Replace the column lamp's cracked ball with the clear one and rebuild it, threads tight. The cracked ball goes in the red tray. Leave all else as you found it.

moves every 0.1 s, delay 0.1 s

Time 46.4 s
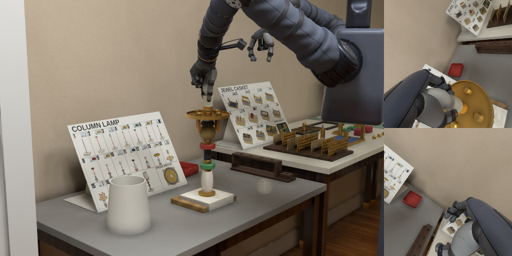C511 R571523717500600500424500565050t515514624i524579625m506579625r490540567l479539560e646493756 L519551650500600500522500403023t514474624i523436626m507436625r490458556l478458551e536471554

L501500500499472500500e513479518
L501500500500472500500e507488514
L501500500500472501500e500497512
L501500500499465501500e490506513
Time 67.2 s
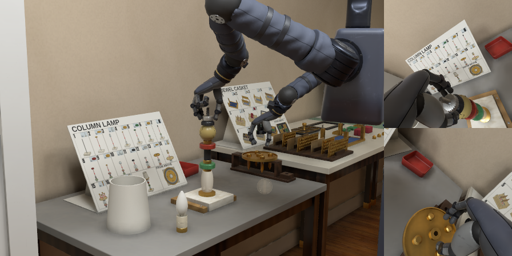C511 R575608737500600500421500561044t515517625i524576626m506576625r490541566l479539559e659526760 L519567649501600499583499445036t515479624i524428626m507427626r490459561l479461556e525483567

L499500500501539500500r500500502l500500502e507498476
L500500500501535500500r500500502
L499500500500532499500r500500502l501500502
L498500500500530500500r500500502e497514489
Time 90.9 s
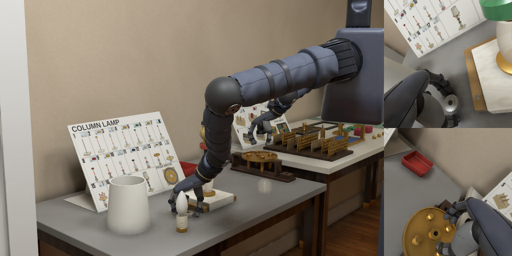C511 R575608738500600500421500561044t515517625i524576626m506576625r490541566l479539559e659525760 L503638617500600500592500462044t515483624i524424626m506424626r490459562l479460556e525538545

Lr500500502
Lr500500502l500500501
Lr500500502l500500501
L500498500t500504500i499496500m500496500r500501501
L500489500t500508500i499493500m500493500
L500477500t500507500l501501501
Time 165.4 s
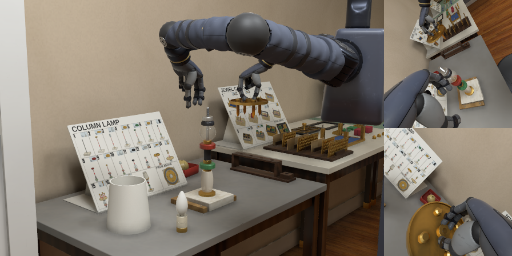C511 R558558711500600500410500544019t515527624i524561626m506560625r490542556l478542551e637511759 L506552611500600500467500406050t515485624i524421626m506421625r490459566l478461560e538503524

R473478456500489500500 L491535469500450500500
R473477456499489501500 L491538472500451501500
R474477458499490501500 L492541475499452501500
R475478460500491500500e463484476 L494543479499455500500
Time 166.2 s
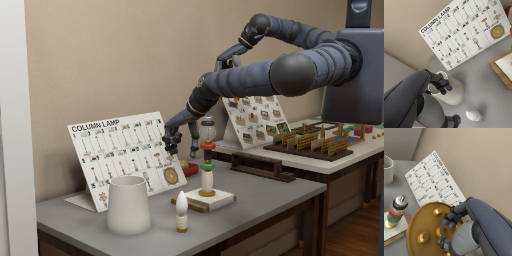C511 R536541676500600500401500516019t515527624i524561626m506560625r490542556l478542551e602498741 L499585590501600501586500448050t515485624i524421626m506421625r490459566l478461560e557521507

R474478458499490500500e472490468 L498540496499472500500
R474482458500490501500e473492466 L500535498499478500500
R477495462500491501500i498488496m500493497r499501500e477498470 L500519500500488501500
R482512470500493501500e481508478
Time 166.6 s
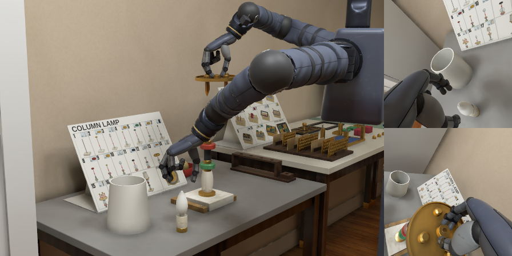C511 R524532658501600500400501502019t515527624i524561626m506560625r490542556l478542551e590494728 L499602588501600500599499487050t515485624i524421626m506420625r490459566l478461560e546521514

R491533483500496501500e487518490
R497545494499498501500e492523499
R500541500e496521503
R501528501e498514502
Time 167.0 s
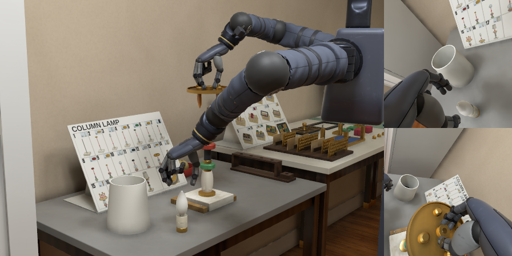C511 R519544649500600500400500494019t515527624i524561626m507560625r489543556l478542550e584500722 L498603588500600501600500490050t515485624i524421626m506420625r490459566l478461560e545521515

R501513500500500500500
hold
R501499500
hold
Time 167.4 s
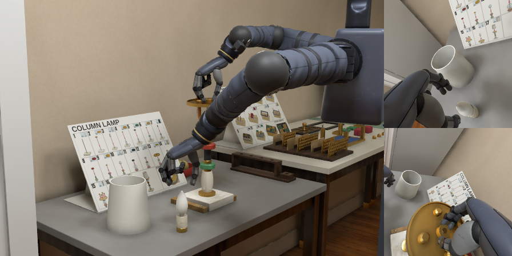C511 R519552649500600500400500494019t515527624i524561626m507560625r489543556l478542550e583504722 L498603588500600500600500490050t515485624i524421626m506420625r490459566l479461560e545521515

hold
hold
hold
hold
R499502500
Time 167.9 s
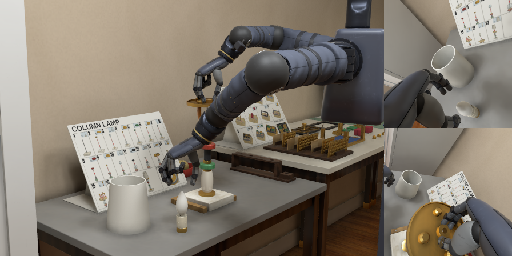C511 R519552649500600500400500494019t515527624i524561626m507560625r489543556l478542550e583504723 L498603588500600500600500490050t515485624i524421626m506420625r490459566l478461560e545521515

R498506501
R499508501
R500507500
R500504500
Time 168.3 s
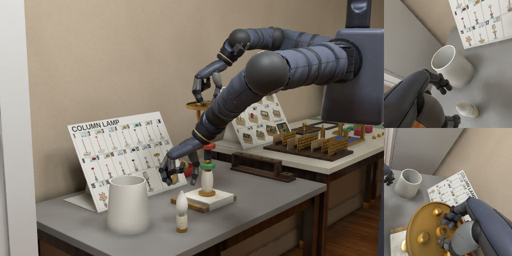C511 R518555650500600500400500494019t515527624i524561626m507560625r489543556l478542550e583506723 L498603588500600500600500490050t515485624i524421626m506420625r490459566l478461560e545521515

R501501500t502518495m499494498
hold
hold
hold
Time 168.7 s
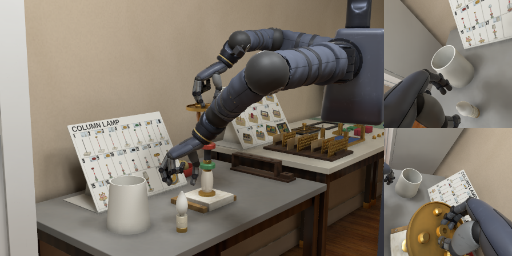C511 R518556650500600500400500494019t515527624i524561626m506561626r489543556l478542550e583506723 L498603588500600500600500490050t515485624i524421626m506420625r490459566l478461560e545521515

hold
hold
R500505500t502520494i497487495m500493497 L501510500
R500512500t502522493i497486494m500492496 L502521500
R500515500 L502531501
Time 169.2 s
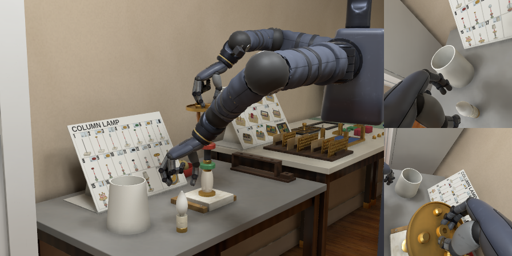C511 R518558650500600500400500494019t515527624i524561626m506560626r489543556l478542550e582508723 L499606588500600500600500490050t515485624i524421626m506420625r490459566l478461560e544522516

R500512500 L501536501t500495500i500504500m500504500
R501507500m500493497 L501539500t500494500i500505500
L501537500i500505500m500505500
L501532500i500501500m500501500
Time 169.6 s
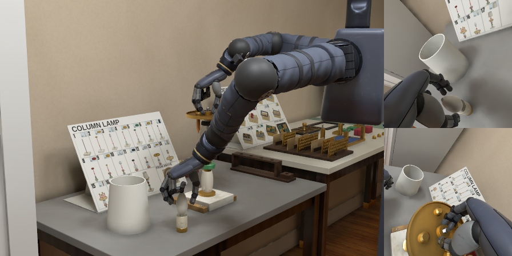C511 R518562650500600500400500494019t515527624i524561625m506560625r489543556l478542550e582510723 L499620589500600500600500490043t515482625i524424626m506424625r490459566l478461560e540526521

R500499500t502517496i498489497m500495498 L501525500t500492498i500504499m500503499r500500498l500500498
Rt501506499i499496499m500498499 L500514500t500496500i500506500m501504500r500501500l501500500
Rt500499500i500501500m500501500 Lt500497500i500505500r500500501
R501500500t500498500i500502500m500502500 Lt500499501i500504500m500504501r500500501l500500501
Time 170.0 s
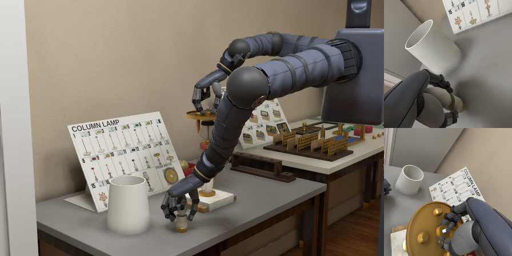C511 R518562650500600500400500494020t515526625i524561626m507560625r489543556l478542550e582510723 L499630588500600500600500490032t515475624i524429625m506428625r490460565l479461559e536530525

Rt500497500i500503500m500503500 Lt500497500i500505500m500504500
Rt500497500i500504500m500504500 Lt500496500i500505500m500505500
Rt500495500i500508500m500510500r500498504l500498504 Lt500501500i500505500m500505500
Rt500498500m500508500r500499503l500499503 Lt500501500i500499500m500502500
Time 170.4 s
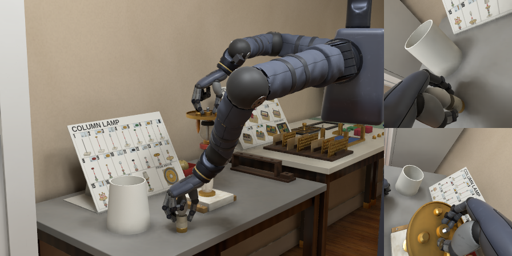C511 R518562650500600500400500494029t515522625i524566626m507565626r489543556l478542551e582510723 L499630589500600500600500490026t515475625i524434626m507433625r490460566l478461560e536530525

Rr500498507l501498505 Lt501491498i499504499m500502499r500500499l501500499
Rt500501500l501500503 L501500500t502481495i499507497m500505497r500500497l501500497
R500498500t500498500i500503500m500503500r500500504l500500503 L501498500t502480494i499509497m499507497
R500489500t500497500i500505500m500505500r500500502l500500502 L500490500t501482495i499509497r500500497l501500497
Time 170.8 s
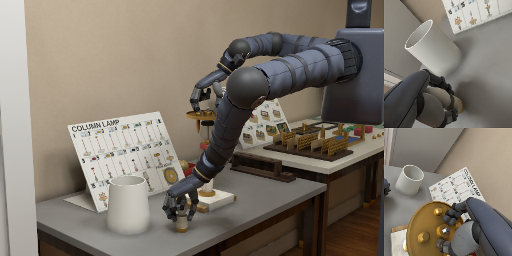C511 R518562650500600500400500494036t515521625i524572626m507572626r490540563l478540556e582510723 L499630588500600500600500490024t515473624i524435625m507434625r490460564l479461558e536530525

R500478500t500497500r500500502 L500478500i498510497m499508497r500500497l501500497
R502464502500501500500l501500501e504478500 L500462501r500500497
R505453506500502500500l501500501e507473502 L501450501500499500500t501481495m500509497r500500497l500500498
R512451514500505500500e512472507 L501444503500498500500t502480494i499511497r500499497l500500498
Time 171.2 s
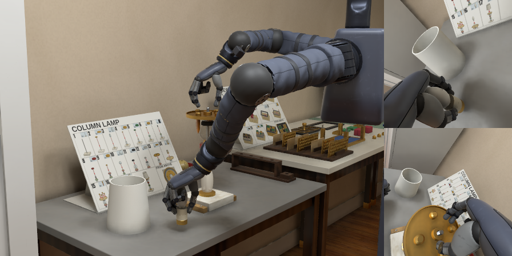C511 R518554650500600500400500495044t515518625i524577626m507577626r490540565l478540558e583505723 L499622588500600500600500490023t515472624i523435625m506434625r490460561l480461555e539527521

R519459525500508500500l500499501e519476516 L502444504500498500500l500499498
R526474535500511500500 L502444507500497500500m500510496r500499498
R530488542500513500500 L503445509499495499500l500499499
R532499544500514499500 L504446512499493499500
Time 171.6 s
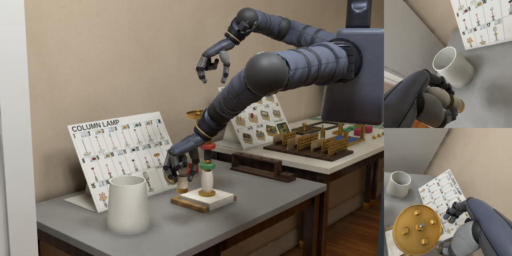C511 R526537659499600500400499506044t515518625i524577626m507577626r490540566l478539559e591495729 L499598590499600501600501494023t515472624i524436625m506434625r490459558l479460552e545521515

R533506545500514499500 L504446515500492500500r499499499l500499499
R533508544500514499500e535501529 L505447517500490500500
R533508544501514499500 L506448520500488500500
R533508544501515499500 L507450525500486500500t501480494r500499499l500499499e472477530
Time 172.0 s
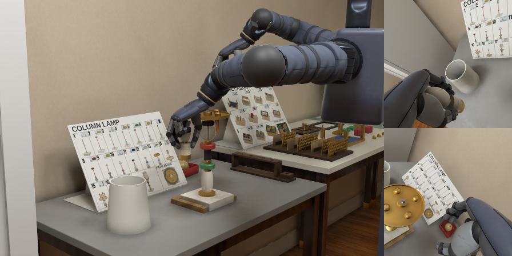C511 R540538678499600499403500526044t515518625i524577626m507577626r490540566l478539559e605496742 L501575596500600500600500506023t515472624i524436625m506434625r490458557l478459551e543517517

R533509544500515499500 L508452529500484500500e469471539
R532508545500514500500 L509455533499481499500e467469549
R533508545500514500500 L511458537499478499500e469465557
R533508544500514499500 L513462541500476500500e477454564
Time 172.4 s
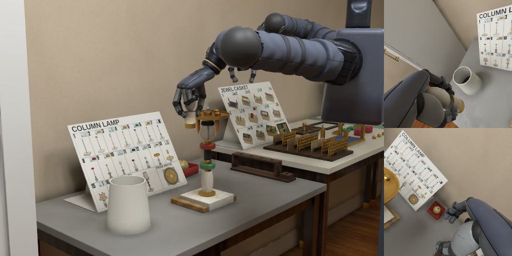C511 R555541699499600500412499548044t515518625i524577626m507577626r490540566l478539559e627500755 L506553609501600500595499532023t515472624i524436625m506434625r490457556l478458551e528503539

R531507542500514499500 L513466544500474500500e488445568
R525505533500511500500 L514471547500472500500e498443572
R517504523501508500500 L515476549500471500500e507448574
R508502512501504499500 L516481550499470500500e516454575
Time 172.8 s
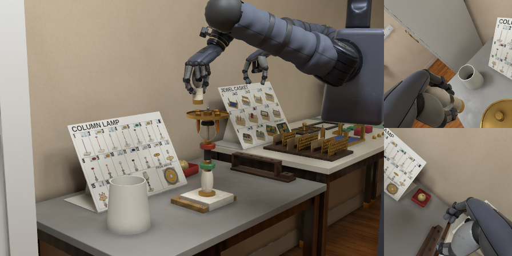C511 R568544715499600499422500563044t515518625i524577626m507577626r490540566l478539559e643504759 L512539627500600500575500566023t515472624i524436625m506434625r490457556l478458551e526480568

R502501503 L515488549500471499500e522463573
L513504541500475500500e521476561
R500499499 L510519531500481500500e512494547
L506525517501489500500e502506528
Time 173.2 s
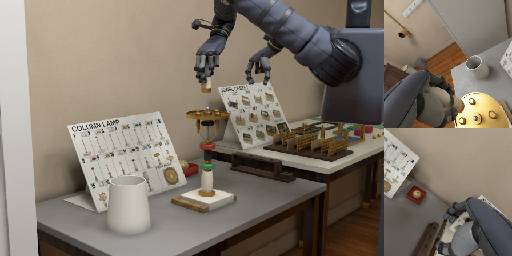C511 R569544717500600500424500565044t515518625i524577626m507577626r490540566l478539559e644504759 L517537645500600500547500588023t515472624i524436625m506434625r490457556l478458551e533470590

L502523506
L500514500
L500505499500500500500
hold
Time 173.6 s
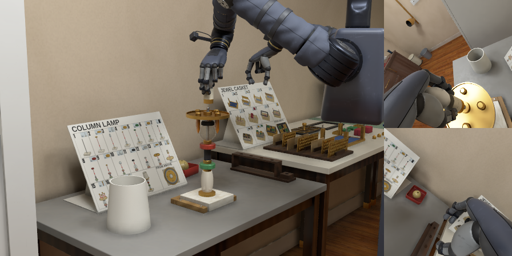C511 R569544716500600500424500565044t515518625i524577626m507577626r490540566l478539559e644504759 L519546649500600500538500593023t515472624i524436625m506434625r490457556l478458551e533472598

L501499500
hold
hold
L498504499
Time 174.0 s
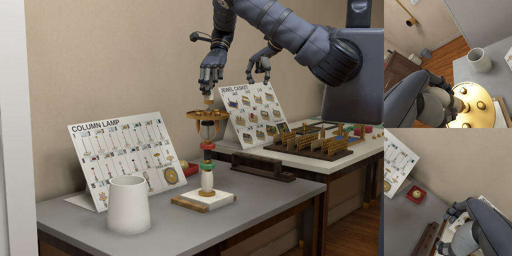C511 R569544717500600500424500565044t515518625i524577626m507577626r490540566l478539559e644504759 L519546649500600500538500593023t515472624i524436625m506434625r490457556l478458551e533473598

L498508500
L498509500
L499508500
L500505500
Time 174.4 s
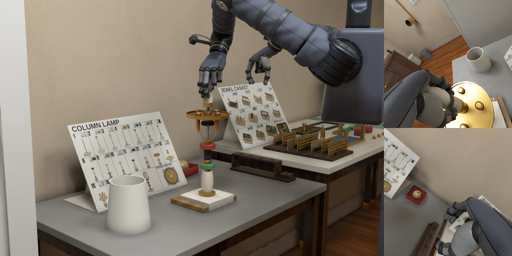C511 R569544716500600500424500565044t515518625i524577626m507577626r490540566l478539559e644504759 L518548649500600500538500593023t515472624i524436625m506434625r490457556l478458551e532474599

hold
Lt503480494
hold
hold
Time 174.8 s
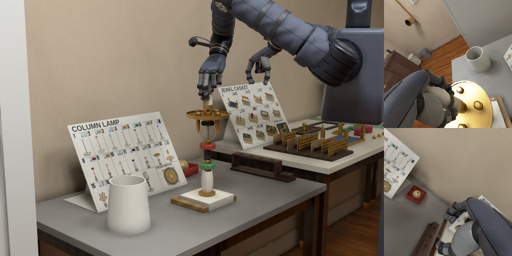C511 R569544716500600500424500565044t515518625i524577626m507577626r490540566l478539559e644504759 L518550649500600500538500593023t515472624i524436625m506434625r490457556l478458551e532475599

L500502499
L500504499500502500500
L500504500500515500500
L500501500500529500500
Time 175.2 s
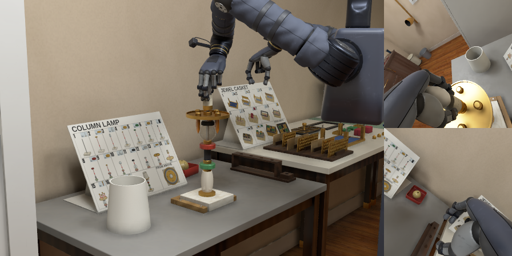C511 R569544716500600500424500565044t515518625i524577626m507577626r490540566l478539559e644504759 L518551649500600500539500592023t515472624i524436625m506434625r490457556l478458551e532475599

L499500499500543500500e500492477
L499500499500552500500
L499500499500556500500e497496458
L499500499500556500500
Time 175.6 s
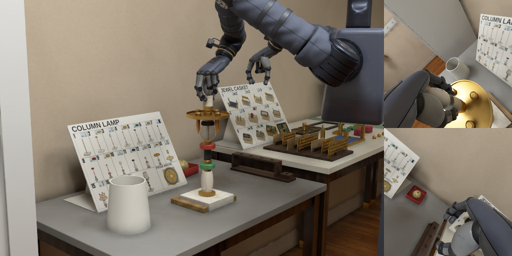C511 R569544716500600500424500565044t515518625i524577626m507577626r490540566l478539559e644504759 L519551649500600500583500556022t516473624i524437625m506435625r490457556l478458551e531473590

L499500499501557500500e495508446
L499500499501557500500t500479493i498510497m500508497
L499500499500556500500e497520443
L499500499500554500500
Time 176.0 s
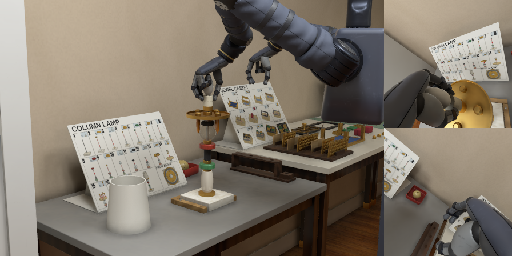C511 R569544716500600500424500565044t515518625i524577626m507577626r490540566l478539559e644504759 L519551649501600500597499476022t517473624i524436625m506435625r490457556l478458551e529476568

L499500499501549500500
L499500499501544500500e501521468
L499500499501541500500t499479494
L499500499501539500500
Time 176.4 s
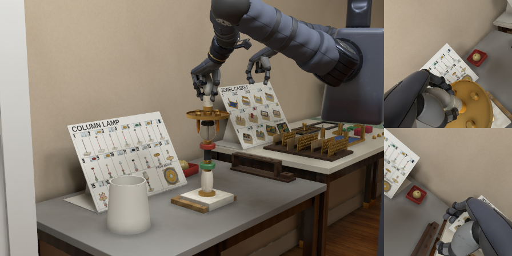C511 R569544716500600500424500565044t515518625i524577626m507577626r490540566l478539559e644504759 L519551649500600499557499418022t517472624i524436625m506435625r490457556l478458551e528485551

L499500499500538500500
L498501499500538499500
L498501500500540499500
L499500499500542499500t498480494
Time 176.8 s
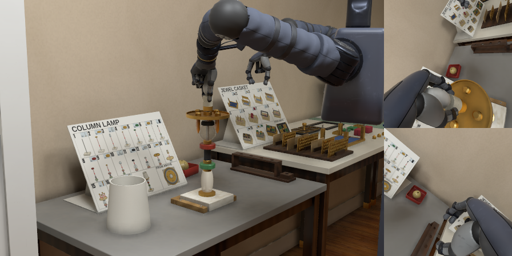C511 R569544716500600500424500565044t515518625i524577626m507577626r490540566l478539559e644504759 L519551649499600499504499400022t516472624i524436625m506434625r490457556l478458551e526494547

L499501500500547499500
L499501500500552499500e485517533
L499501500500556499500
L499501500500557499500
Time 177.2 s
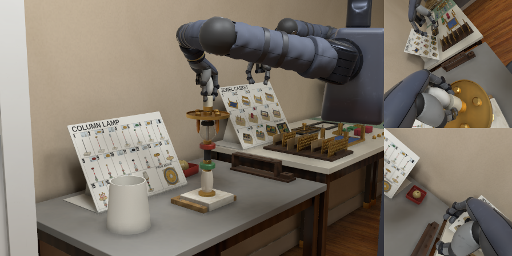C511 R569544716500600500424500565044t515518625i524577626m507577626r490540566l478539559e644504759 L519551649499600500440499420022t515472624i524436625m506434625r490457556l478458551e521503555

L499501501499557499500e491506553
L500501501499557500500
L500501501499557500500e499500552
L500501501499557499500e503494548
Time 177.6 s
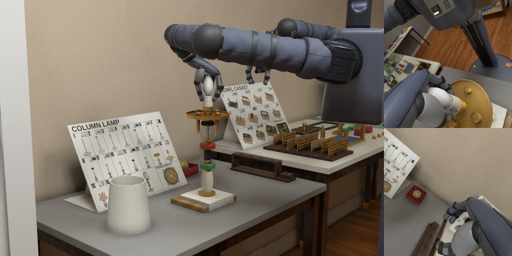C511 R569544716500600500424500565044t515518625i524577626m507577626r490540566l478539559e644504759 L519551649499600501401499490022t515472624i524436625m506434625r490457556l478458551e517506576

R500500500 L501500501499553500500e507481541
L501500501499545500500e510473531
L501500501499531500500e509477521
L502500500499514500500
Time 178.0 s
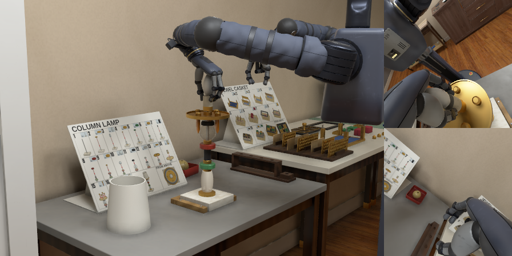C511 R569544716500600500424500565044t515518625i524577626m507577626r490540566l478539559e644504759 L519551649500600501421499561022t515472624i524436625m506434625r490457556l478458551e519500592

hold
L501500500
hold
Lt500490497i499505498m500505498
